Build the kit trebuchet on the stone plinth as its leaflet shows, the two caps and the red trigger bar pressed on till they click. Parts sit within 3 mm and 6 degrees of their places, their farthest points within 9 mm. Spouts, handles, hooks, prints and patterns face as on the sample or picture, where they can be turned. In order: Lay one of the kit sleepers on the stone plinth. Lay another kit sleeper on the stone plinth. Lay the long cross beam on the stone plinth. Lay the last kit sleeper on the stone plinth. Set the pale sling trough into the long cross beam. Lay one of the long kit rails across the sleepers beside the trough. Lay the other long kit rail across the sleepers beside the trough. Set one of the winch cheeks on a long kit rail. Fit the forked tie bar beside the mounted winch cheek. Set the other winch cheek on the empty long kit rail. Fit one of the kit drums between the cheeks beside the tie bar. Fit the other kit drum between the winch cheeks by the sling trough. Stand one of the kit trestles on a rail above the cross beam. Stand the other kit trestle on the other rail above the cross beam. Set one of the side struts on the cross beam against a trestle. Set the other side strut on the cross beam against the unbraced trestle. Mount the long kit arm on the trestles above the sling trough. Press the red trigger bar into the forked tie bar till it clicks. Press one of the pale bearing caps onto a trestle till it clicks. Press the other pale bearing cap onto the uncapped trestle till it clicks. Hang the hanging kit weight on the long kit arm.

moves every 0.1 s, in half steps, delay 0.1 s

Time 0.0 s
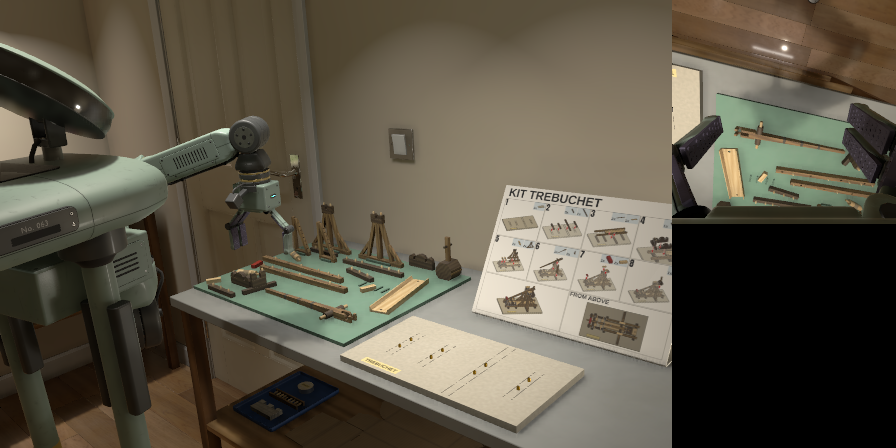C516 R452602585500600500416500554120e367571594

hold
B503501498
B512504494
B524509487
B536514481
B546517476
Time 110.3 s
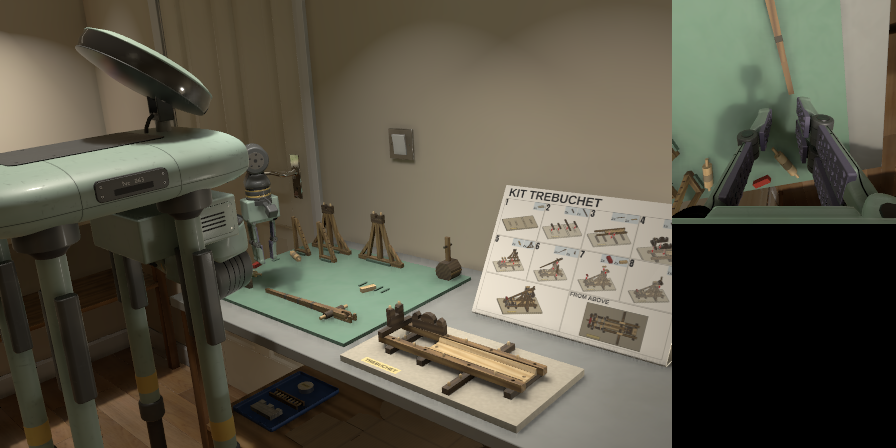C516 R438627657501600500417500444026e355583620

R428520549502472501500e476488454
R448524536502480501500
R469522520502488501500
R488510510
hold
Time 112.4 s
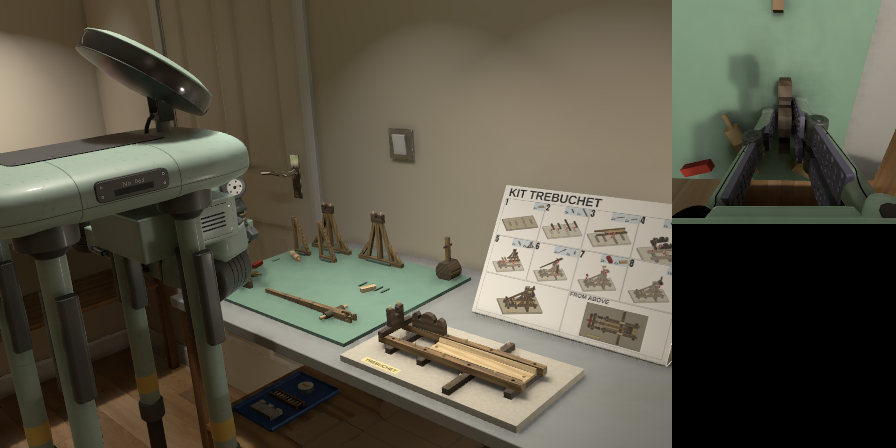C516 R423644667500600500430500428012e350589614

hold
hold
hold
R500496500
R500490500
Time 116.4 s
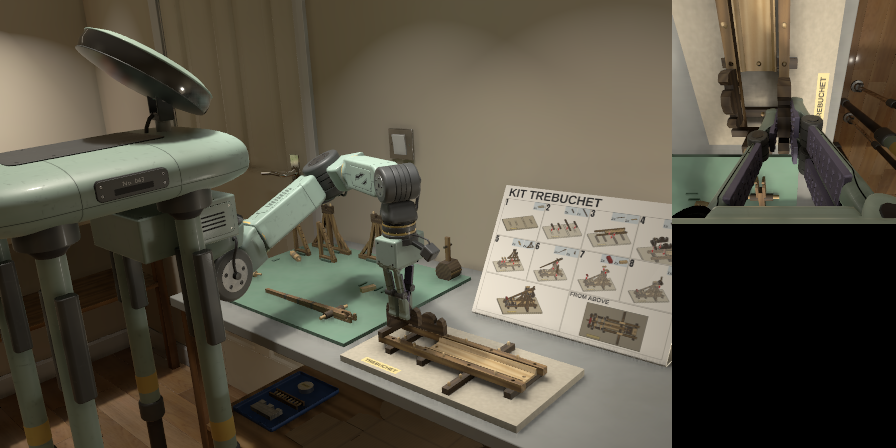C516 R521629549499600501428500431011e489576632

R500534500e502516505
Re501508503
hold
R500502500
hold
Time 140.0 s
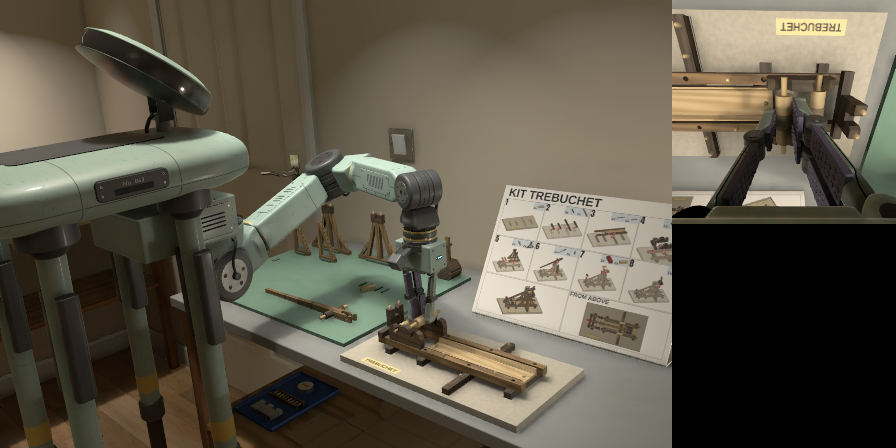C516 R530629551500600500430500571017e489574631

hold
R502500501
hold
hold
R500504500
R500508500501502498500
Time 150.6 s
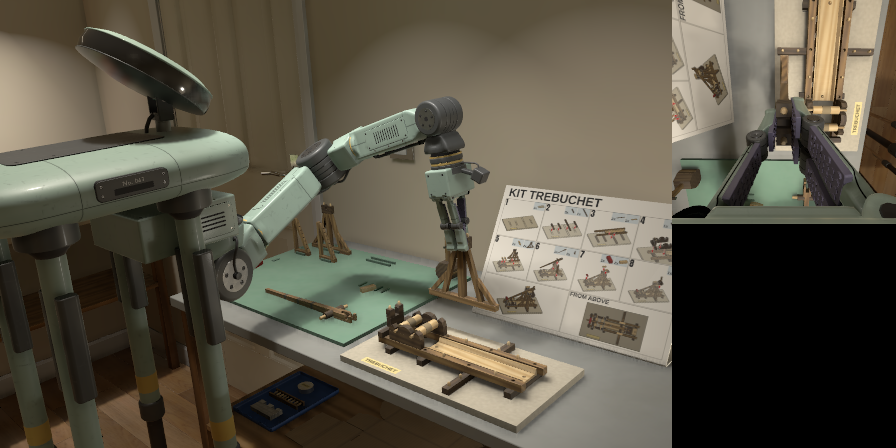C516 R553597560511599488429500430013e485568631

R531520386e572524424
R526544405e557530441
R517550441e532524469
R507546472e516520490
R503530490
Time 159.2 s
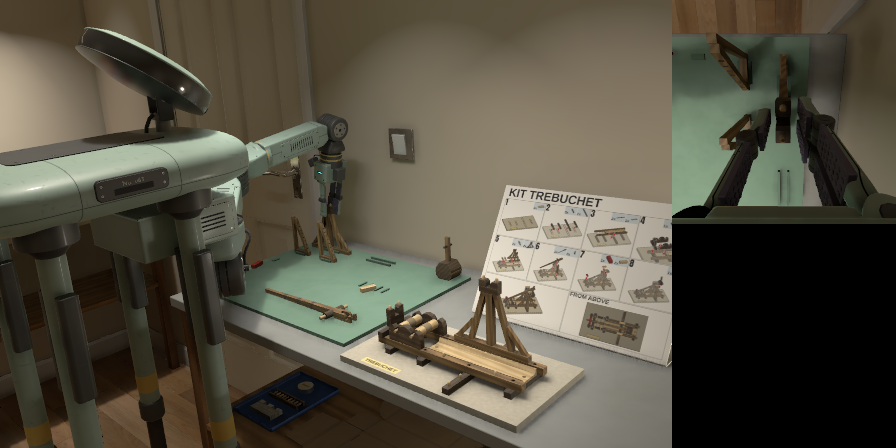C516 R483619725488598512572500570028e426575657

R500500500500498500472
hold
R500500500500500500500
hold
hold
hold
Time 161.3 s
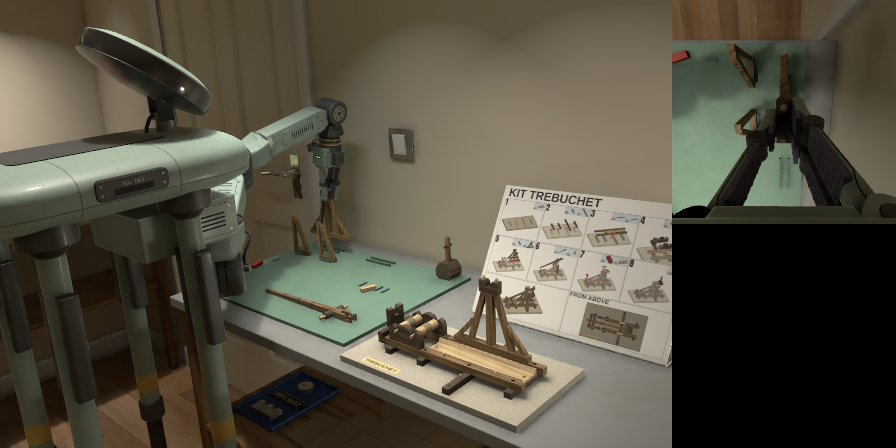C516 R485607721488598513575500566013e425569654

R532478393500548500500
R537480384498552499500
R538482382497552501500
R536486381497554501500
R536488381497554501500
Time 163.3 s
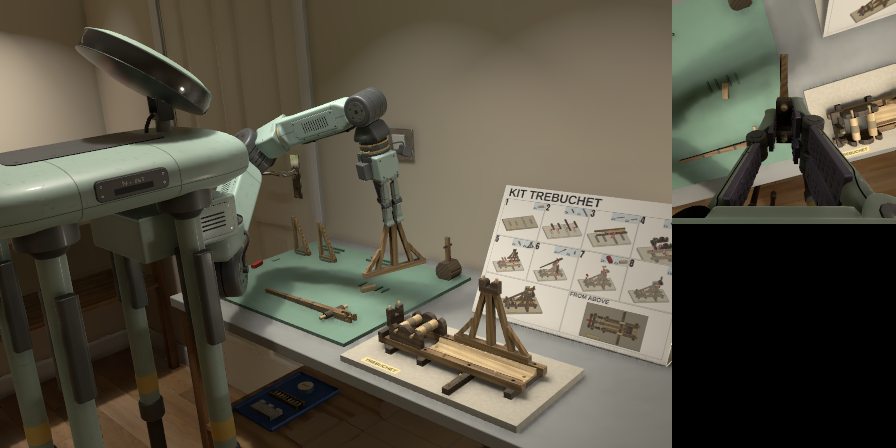C516 R522593598516599507537500407013e449562648

R521490374500550500500
R515492373498548499500
R511494373498548499500e594506451
R509500372498546499500e604520445
R506506373498546499500e594514438
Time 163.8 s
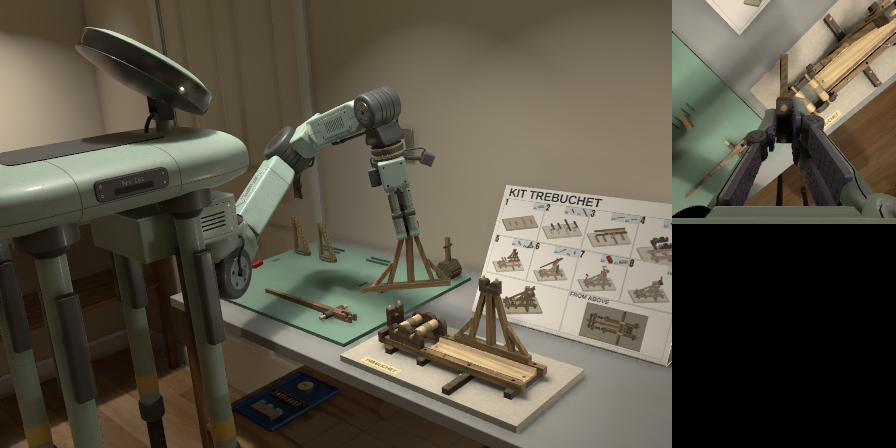C516 R527591564517599499492501400013e475562636

R504516374498546499500e581504434
R504526374498546499500e575504428
R519536379497546501500e574514425
R536542390497548501500e572526424
R561548421498548499500
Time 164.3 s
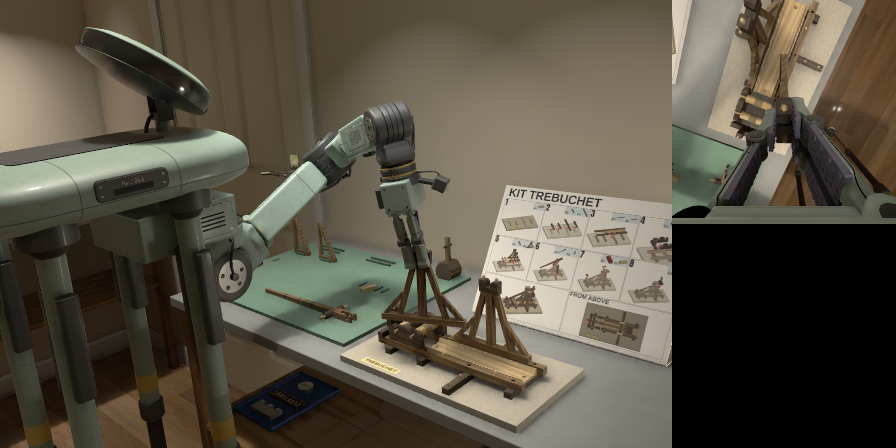C516 R529596535515599493456500410013e492564620

R577550454498542499500
R573544485498530499500
R555534501499518497500
R532518507
hold
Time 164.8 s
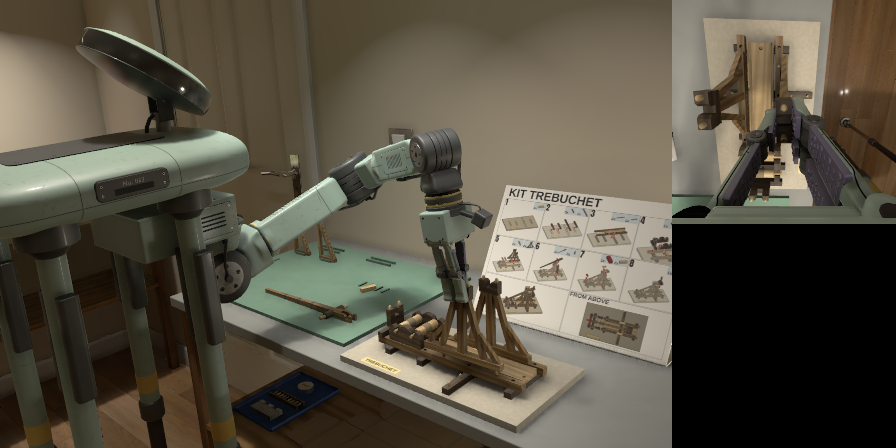C516 R546608523512599487429499430013e504574610

R503500504500500500500
hold
hold
hold
R497502501
R497506501
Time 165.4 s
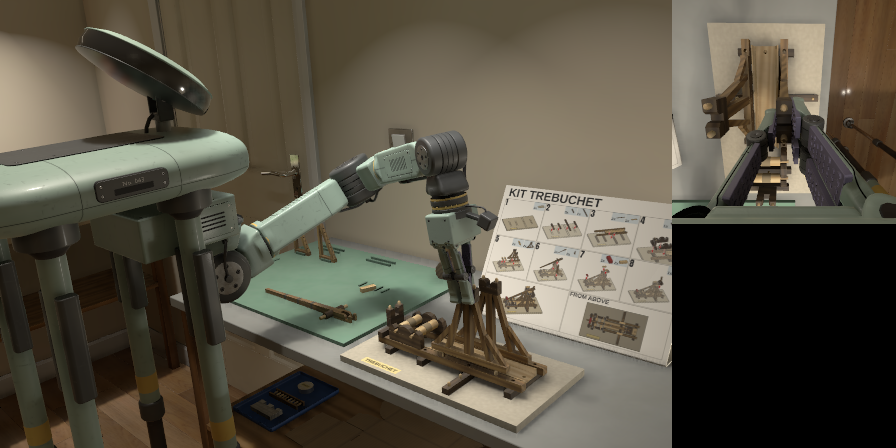C516 R546608523512599487428500430013e504574610

R499508502
R502510501
R500510500
R500510500
R500512500
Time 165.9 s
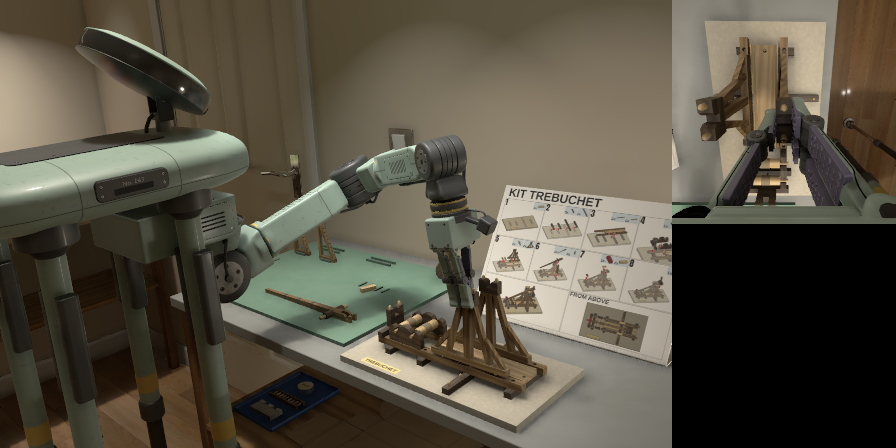C516 R546610524512598487429500430013e504575611

R500514500
R499508502
R501502503
hold
hold
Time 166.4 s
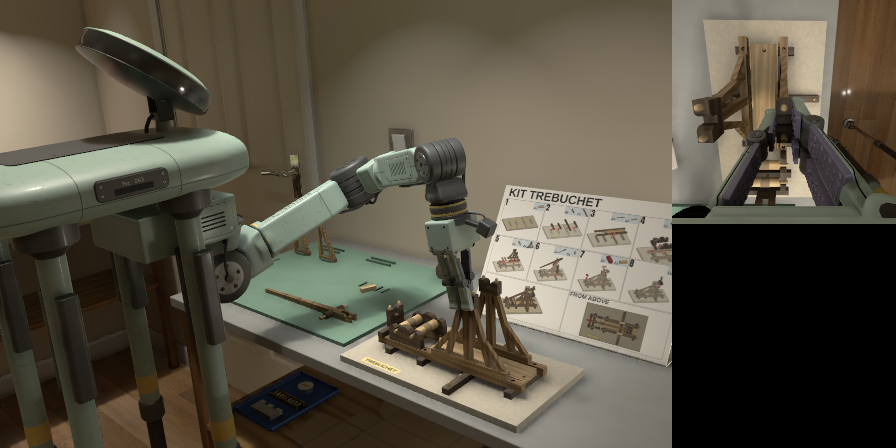C516 R546611524512598487429499430013e504575611

R500500500
hold
R500500500500500500510
R500500500500500500507
hold
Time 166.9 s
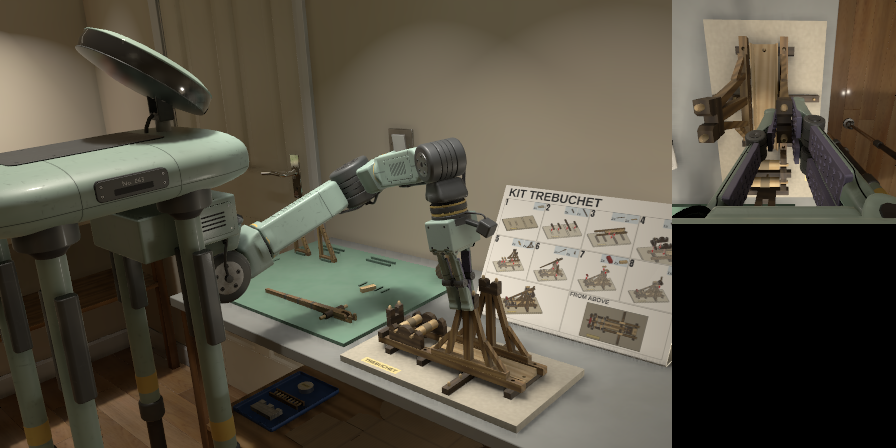C516 R546611524512598487429499430020e504575611

hold
hold
R500496500
R498488504
R489466512
R478446529500500500504
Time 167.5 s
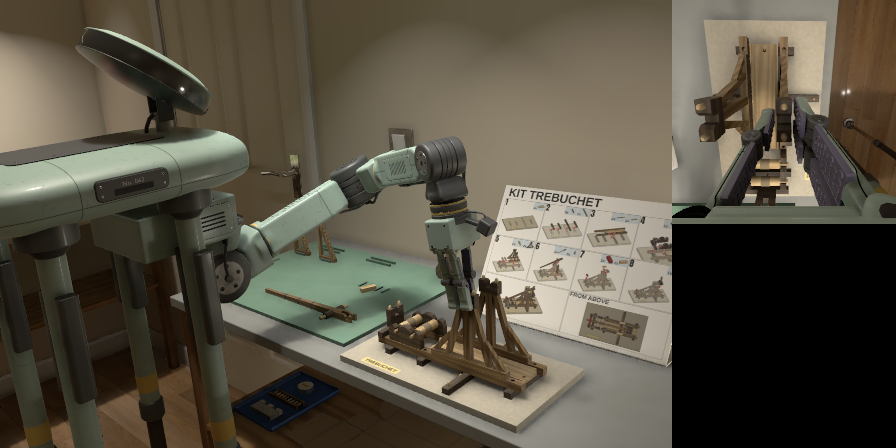C516 R546609524512598487429499430020e503574612

R467440564502500501500
R460448596e452492568
R456474617503500504500e445512586
R453498627e437526593
R454512629504502505500e428530593
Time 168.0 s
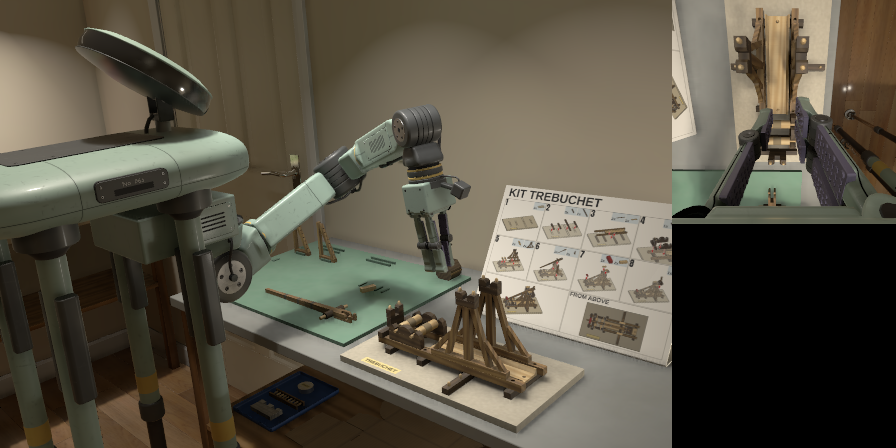C516 R536598546511599488429500430024e490573630

R454514629504502505500e406510587
R454514629504500505500e396506582
R455514628504500505500e385498572
R456514630e385506563
R455514632504500505500e377500552
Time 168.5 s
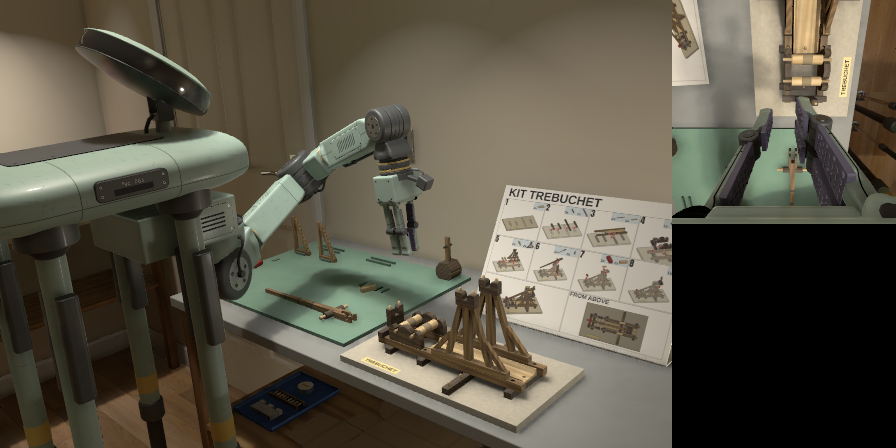C516 R525601576509599490428500430024e468576647

R453514631e384510542
R455514628504500505500e384500529
R456514626e385496518
R456512626503500504500e388492508
R455512628504500502500e401496501
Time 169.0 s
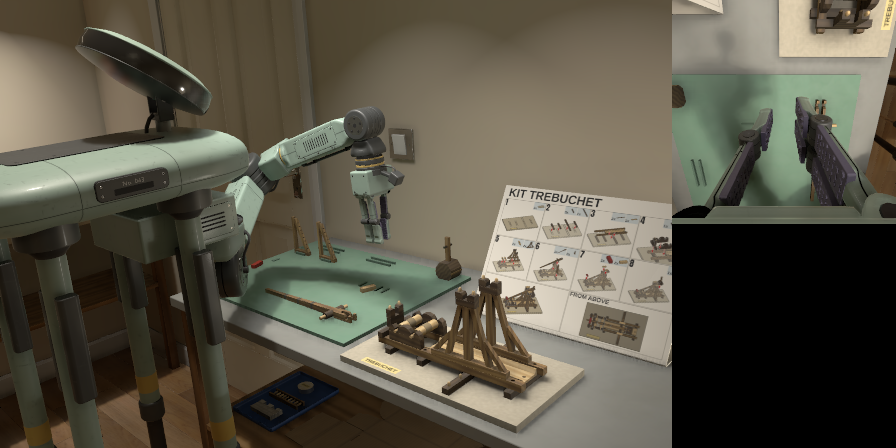C516 R512605613506600493428499431024e431576657

R455512628505500503500e409492494
R456512626505500503500e427502494
R456512630504500505500e428492488
R456514626e446494488
R455512628505500503500
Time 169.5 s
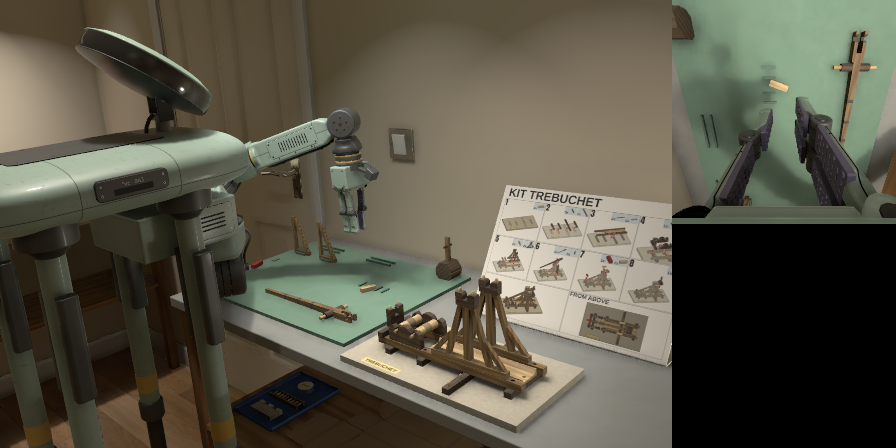C516 R500608647504600495428499431024e411576655

R457514628505500503500e467506494
R456514630e473492491
R458512627505500503500e481494493
R456512626505500503500e496504500
R460518619
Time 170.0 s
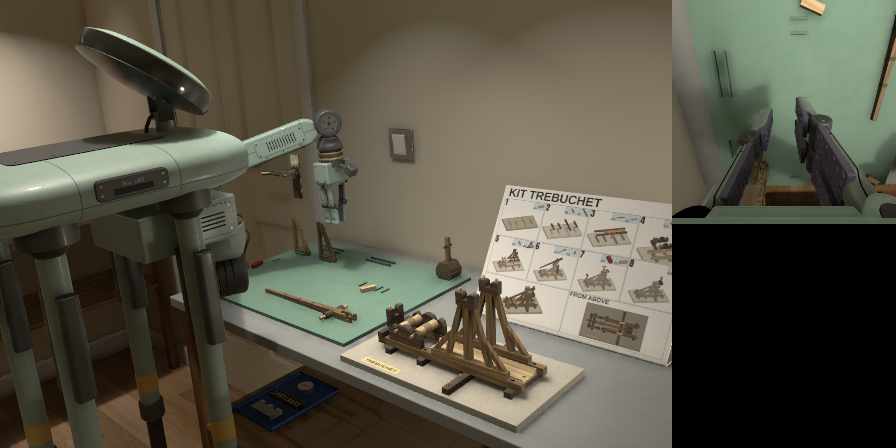C516 R489611677502600497428500431024e405576654

R466520606504500502500
R473520583505500503500
R483516559
R493508532
hold
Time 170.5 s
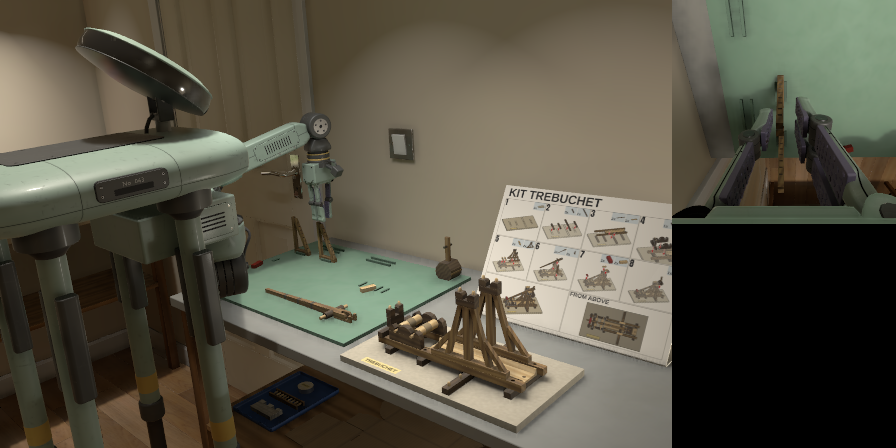C516 R479616703500600499428500431024e407579656

hold
hold
R503512499
R503526499500498500500
R501540498
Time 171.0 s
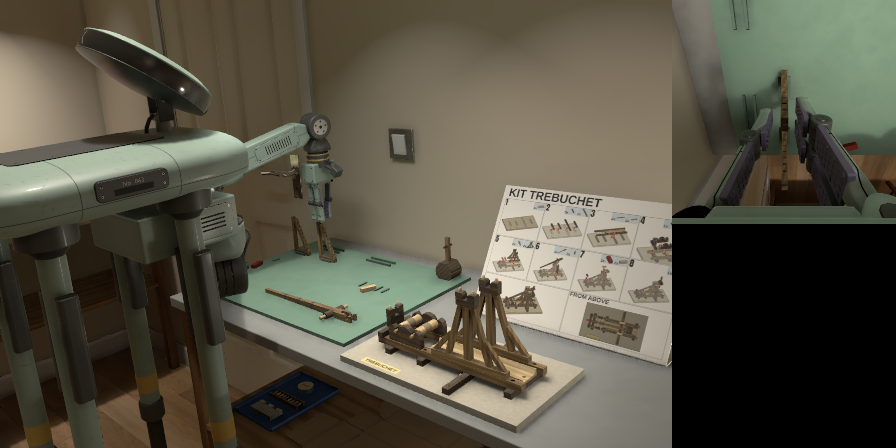C516 R480617703500600500428500431024e407581656

R501548498500498500500
R500548500
R500546500
R500536500
R501524498
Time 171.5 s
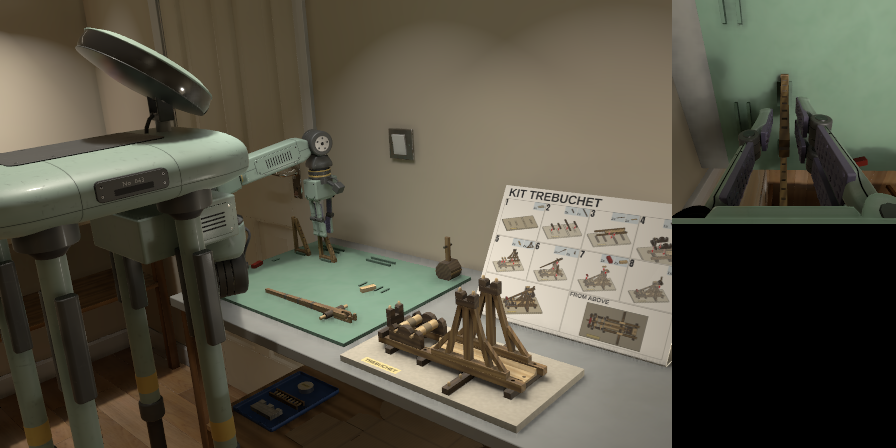C516 R480629703500600500429500430024e404586657

R500510500
hold
R500500500
R500500500500500500476
hold
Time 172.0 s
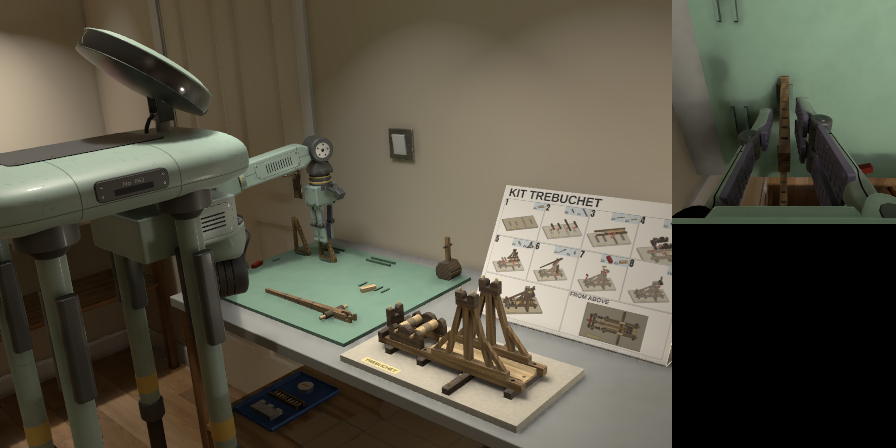C516 R480631703500600500429500430024e404587657

hold
hold
hold
hold
hold
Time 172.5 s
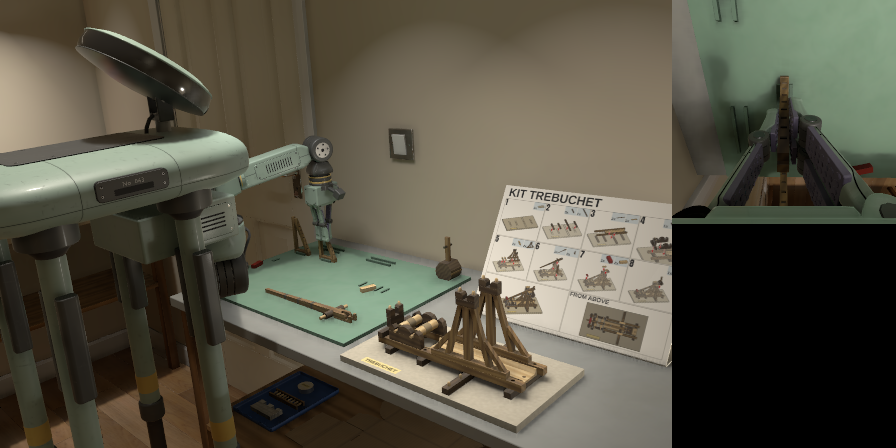C516 R480631703500600500429500430009e404587657

hold
hold
R500494500
R500486500
R500472500
R501458498
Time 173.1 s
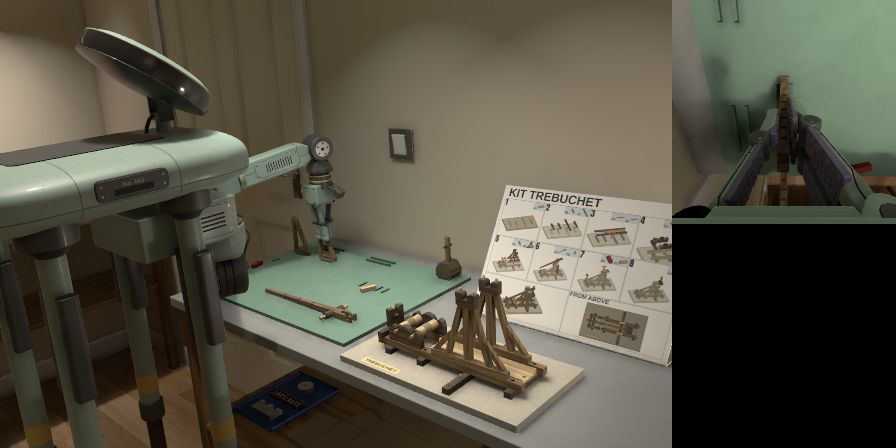C516 R480629703500600500429500430009e404585657

R501452498
R500458500
R500476500
R500492500
hold
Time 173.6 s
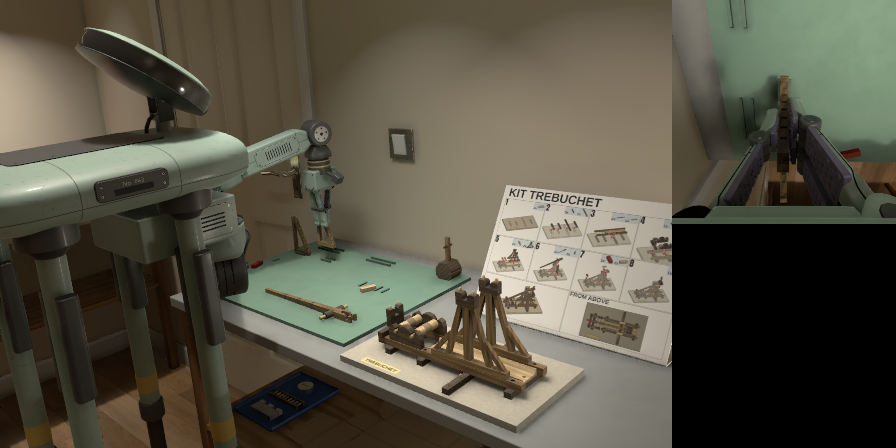C516 R480620703500600500429500430009e406581656

hold
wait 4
R514500473500492500500
R532500442500484500500
R550500411502476501500
R559502393500470500500
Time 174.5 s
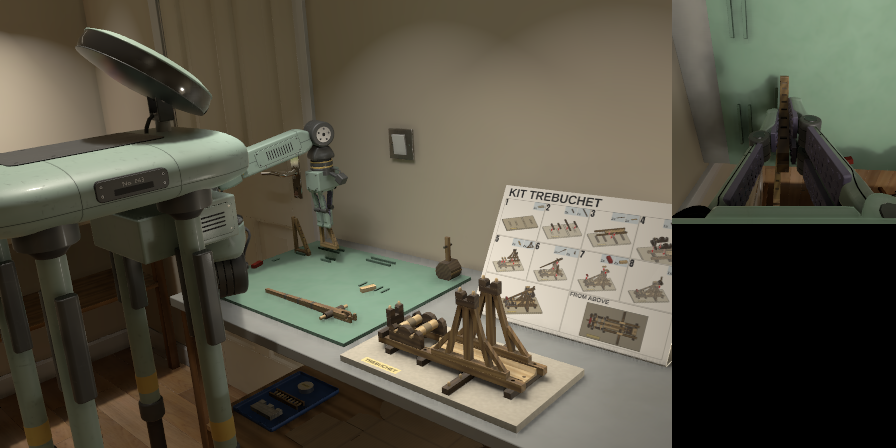C516 R484620695500600501434500425009e406580655

R565502381498466499500
R565500381498466499500
R566500379498464499500
R565500381498466499500
R565500381498466499500
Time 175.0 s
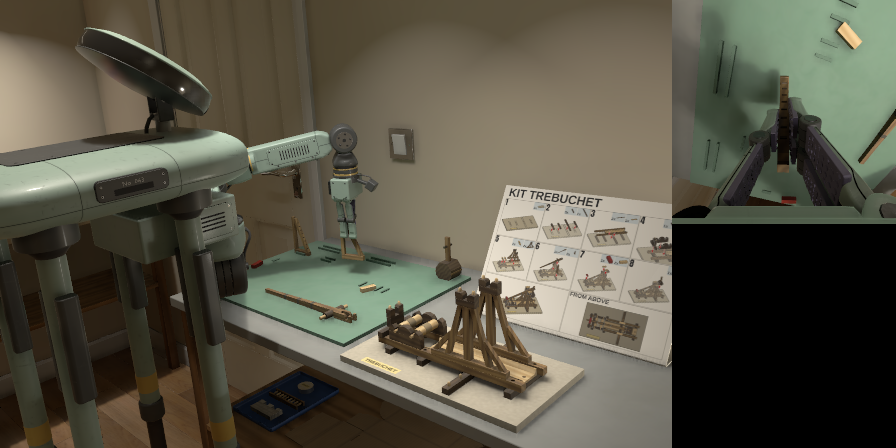C516 R501621665500600501461501408009e414574655

R566500379498466499500e566486502
R566500379498466499500e578500506
R566502379498466499500e582498501
R565502381498464499500e590504499
R565500381498464499500e597498491
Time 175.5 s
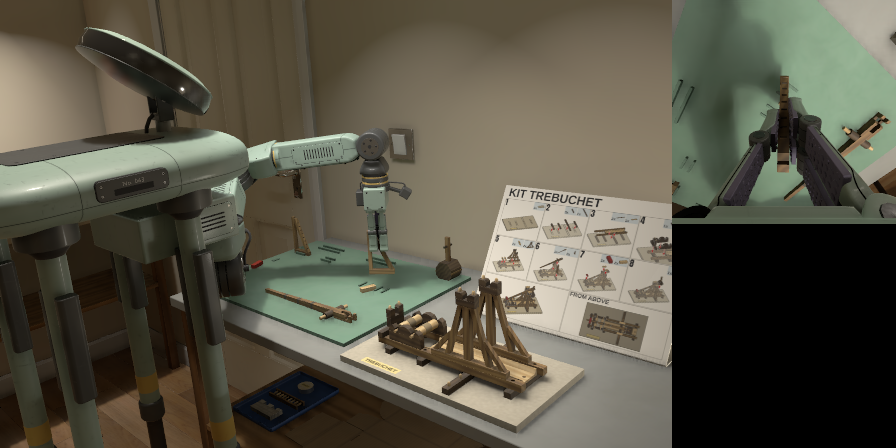C516 R518621633499600501491501400009e435571655

R563500384498466499500e601506486
R565500381500466500500e606502478
R564502382501466498500e606502469
R565500381499466497500e609508461
R563500384498466499500e603502452
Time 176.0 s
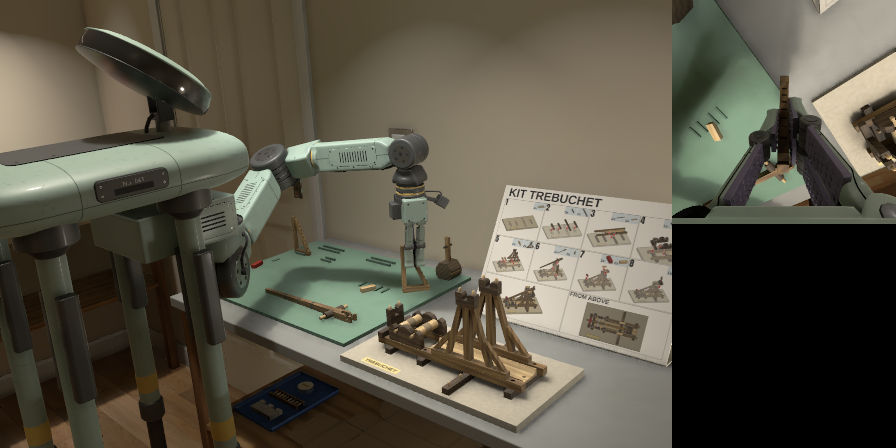C516 R536621602499600501521501402009e463572648

R565500381498464499500e600488436
R565500381501464498500e602502431
R564500382501466498500e598512426
R564502382498466499500e592506417
R564502382499466497500e581496407
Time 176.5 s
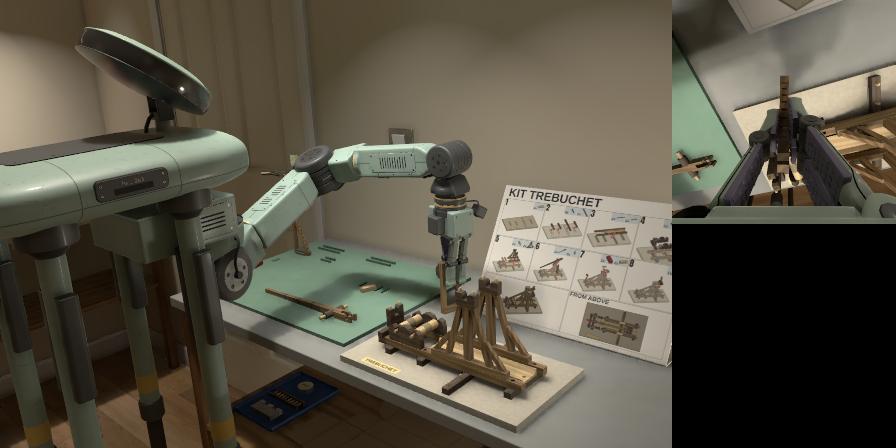C516 R553621571499600501551501414009e490572629

R558506386499470497500
R547512394499476497500
R534514416499482497500
R521512441501488498500
R510506471
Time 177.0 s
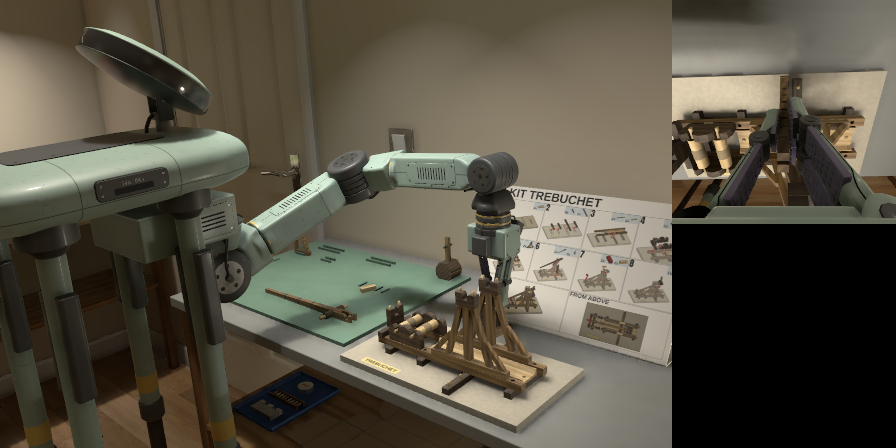C516 R565623546499600500568501427009e503572610

R505502491498498499500
hold
hold
hold
R499504502502500501500
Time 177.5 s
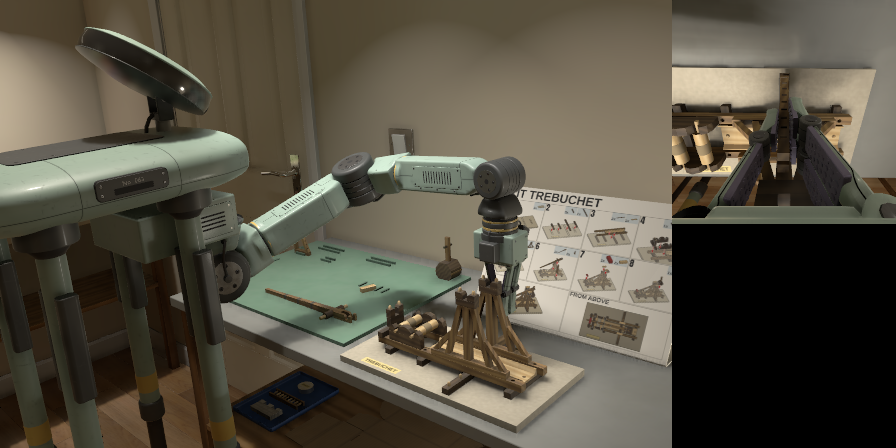C516 R566624542500600500570500429009e505573607

R499506502
R500508500
R500510500
R500510500
R500510500
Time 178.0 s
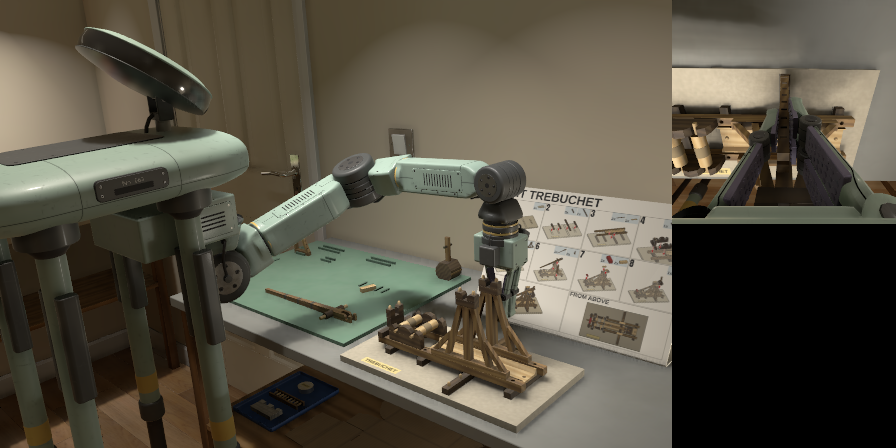C516 R566626542500600500570501429009e505573607

R500512500
R500514500
R499508502
R499502502
hold
hold
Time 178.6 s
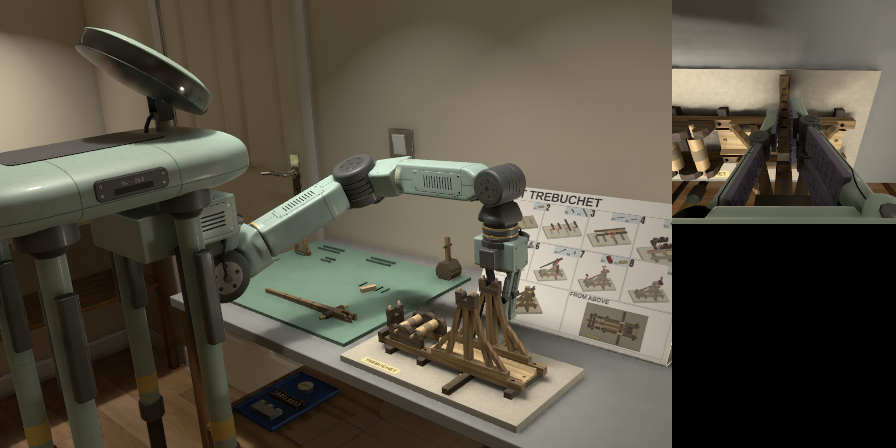C516 R566627542500600500570500429009e505574608

R500502500502500501510
R500502500502500501507
hold
hold
R500496500
R500492500
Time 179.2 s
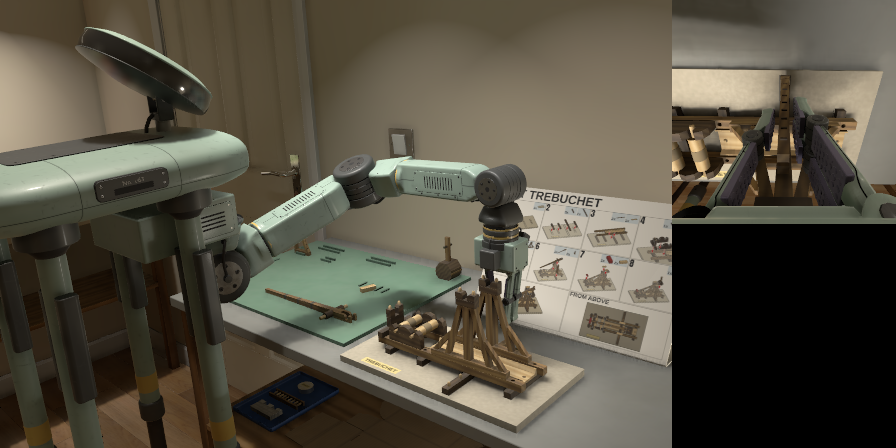C516 R566627542500600501570501429019e505574607

R500474500
R500448500
R497420505500500500508
R495402515
R493408541
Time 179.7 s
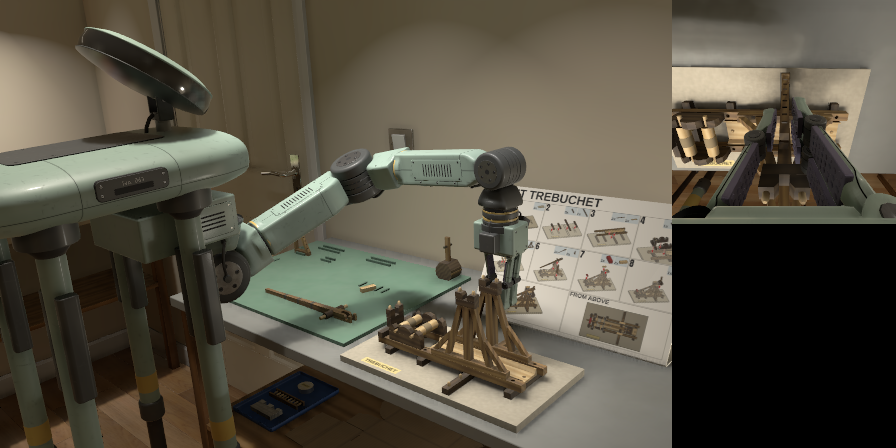C516 R566617542499600501570501429016e504569606

R485436573
R478466601
R474490608
R473500610
R471502609
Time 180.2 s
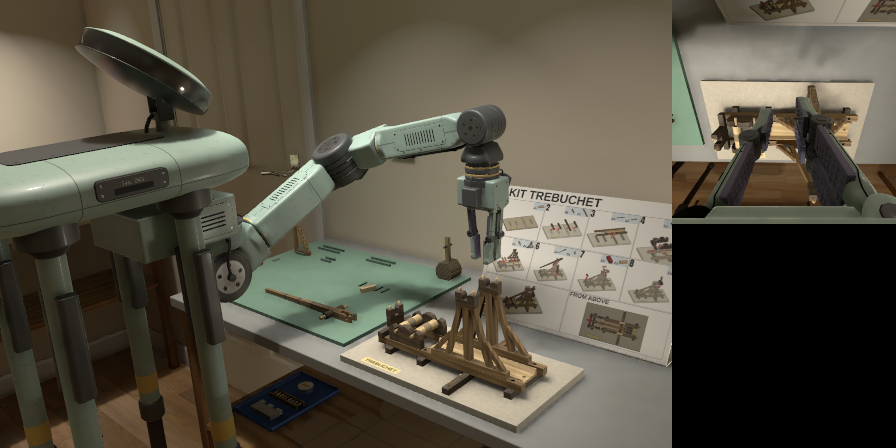C516 R561603565500600501570501429024e491563621

R468502612500502500500e443512572
R467502609500506500500
R465504608501512503500
R463504607501520503500
R463502604500526500500
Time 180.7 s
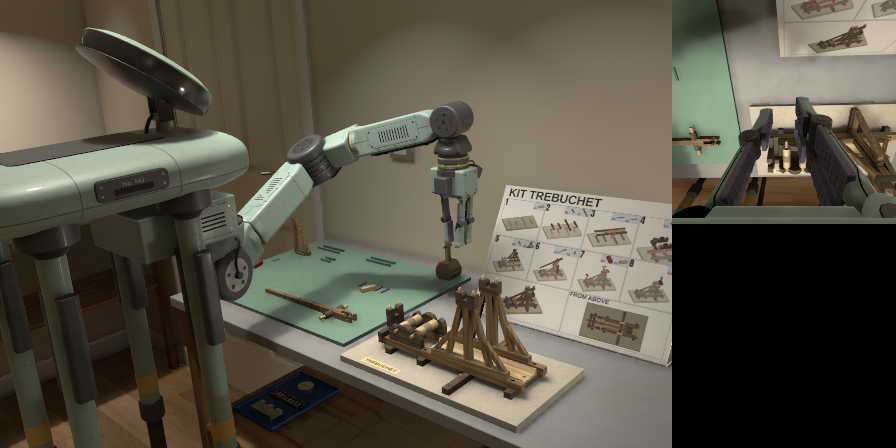C516 R553603591500600501567501425024e478566636

R461502603500528500500
R458502604502528501500
R456504603502530501500
R456504599500530500500
R454502600499528502500
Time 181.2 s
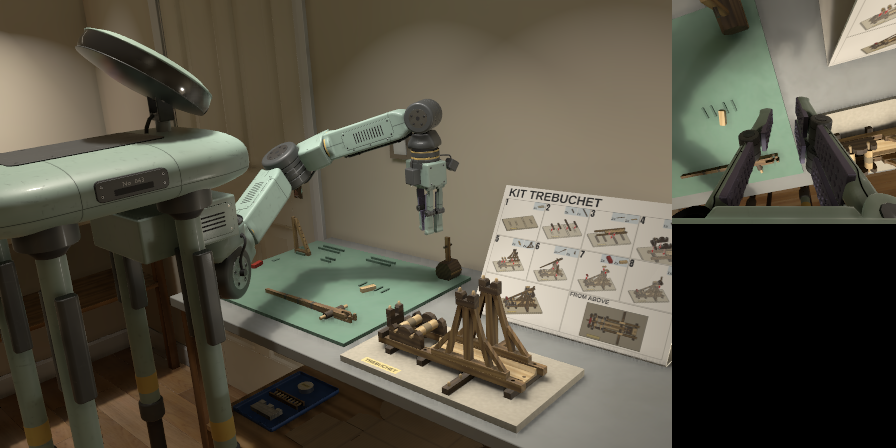C516 R541604621501600501543500410024e458572650

R451502601501530503500e437512526
R450502598502530501500e433498517
R447502596500530500500
R444502597500530500500
R445502595502530501500e437496508
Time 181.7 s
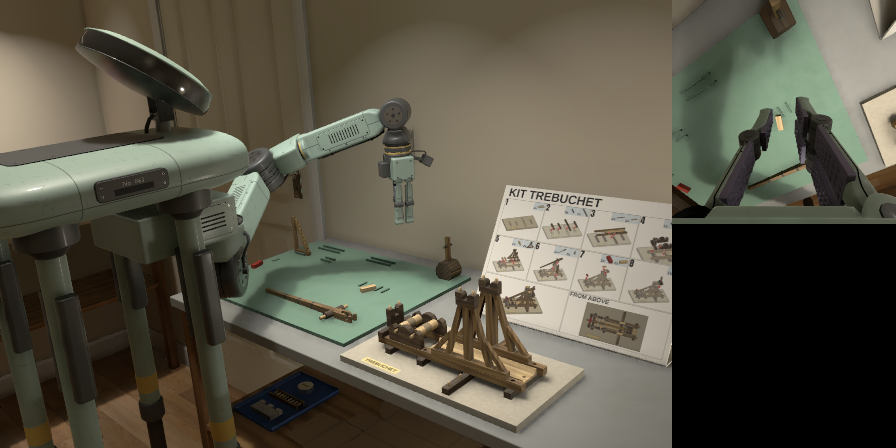C516 R528604645500600500520500402024e444574655

R443502594502530501500e436490503
R437500593502530501500
R435504593500532500500e445500501
R437504589500530500500e448492496
R433502587502530501500e453498499
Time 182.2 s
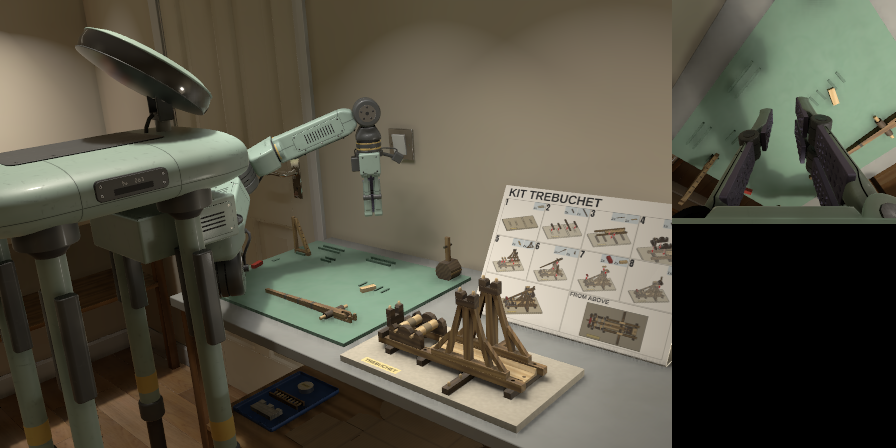C516 R511605672501600500489500401024e425574656

R431502586502532501500
R429502587500532500500
R429502583500530500500
R425502581502532501500e466490492
R424504578502532501500e469488491
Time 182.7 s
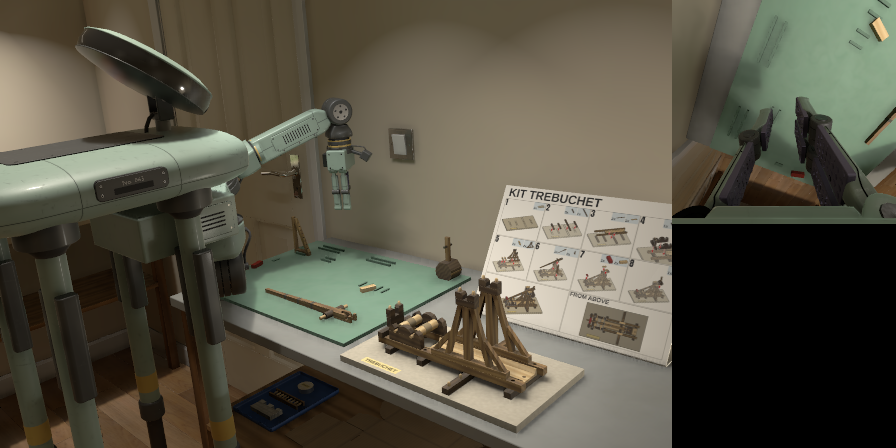C516 R492606695501600500462500407024e415576656

R422502579502532501500e474496494
R419502580500532500500
R419502575500530500500
R421510567502528501500
R424522562502528501500
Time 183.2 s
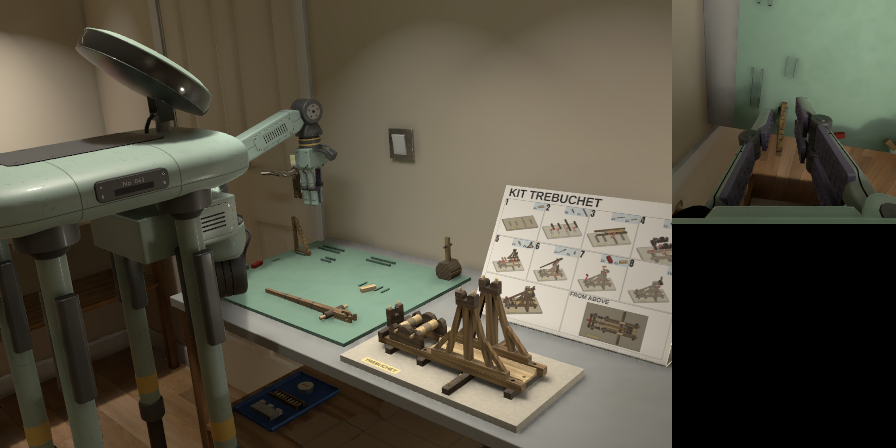C516 R471606715501600499438500421024e410577655

R442538549502522501500
R471548526
R494542508502504501500
R503520499
R501504498
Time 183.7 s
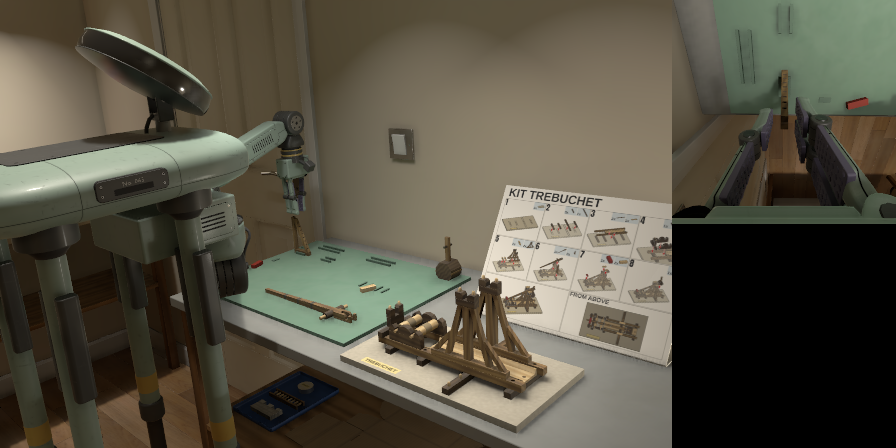C516 R461616723500600500428500430024e406582656

hold
hold
R500510500
R500524500499498502500
R498540499
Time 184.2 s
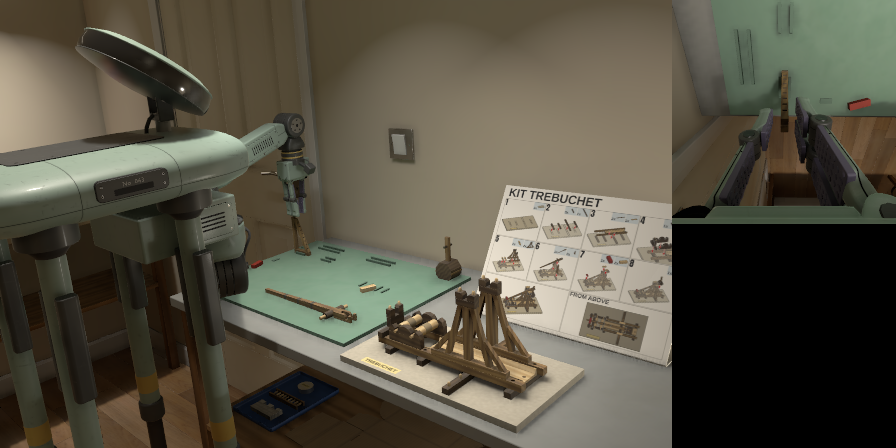C516 R461617723500600500429500430024e405583656

R500548500
R500550500
R500542500
R500534500
R500524500
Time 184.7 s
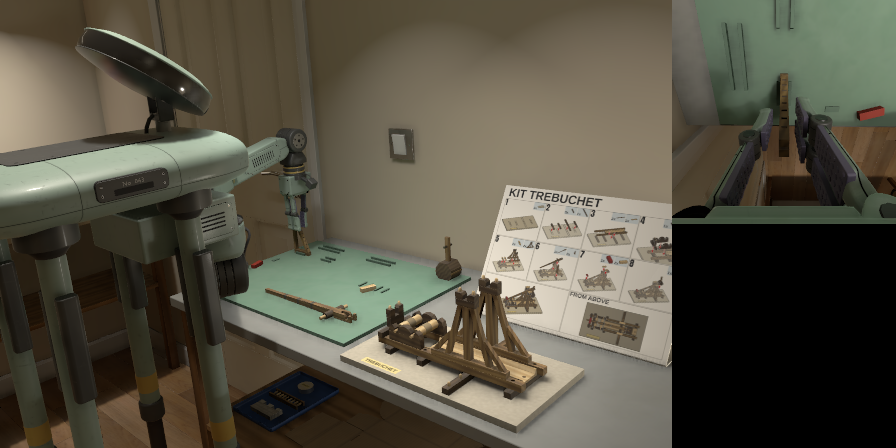C516 R461628723499600500429499430024e403587657

R500512500
hold
hold
R500500500500500500476
hold
hold
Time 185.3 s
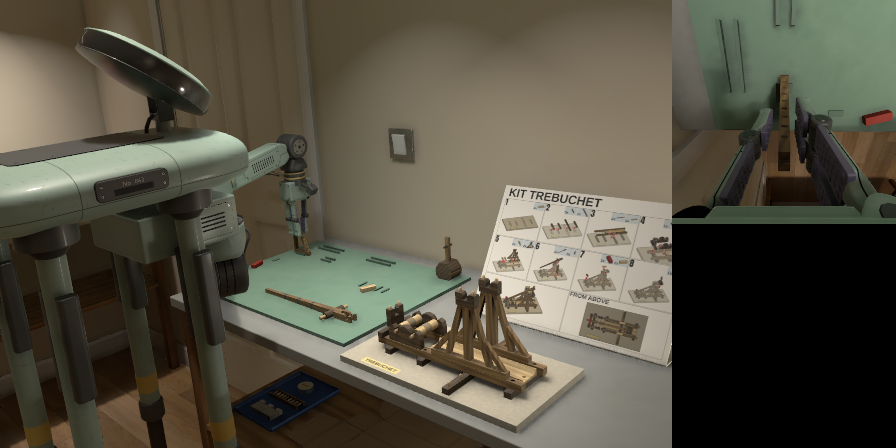C516 R460631723499600500429500429022e402589657

hold
hold
hold
hold
hold
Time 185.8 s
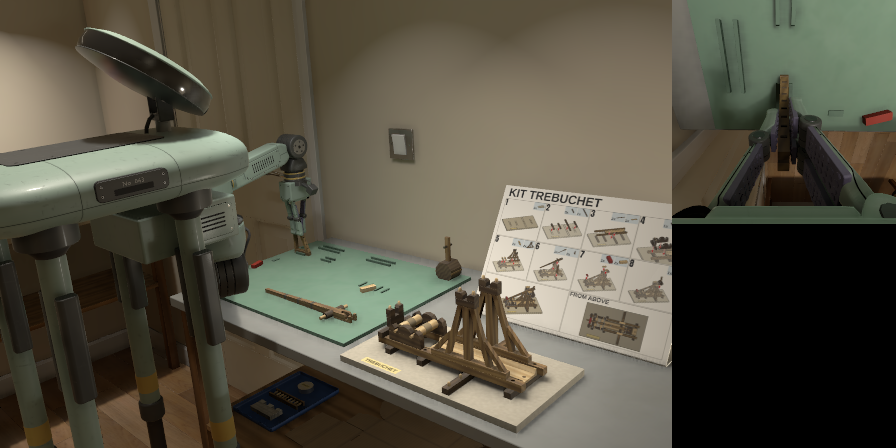C516 R460631723499600500429500429009e402589657

R500496500
R500492500
R500480500
R500464500
R500454500
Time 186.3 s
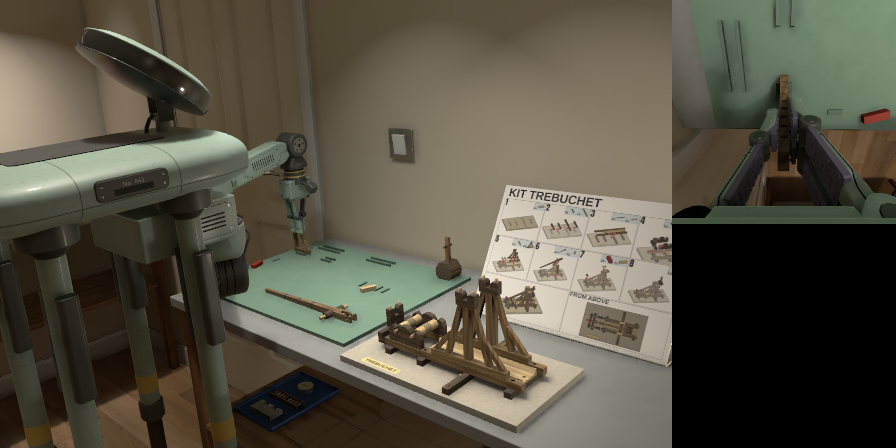C516 R460628723500600500429500429009e403587657

R500452500
R501466498
R500484500
hold
hold
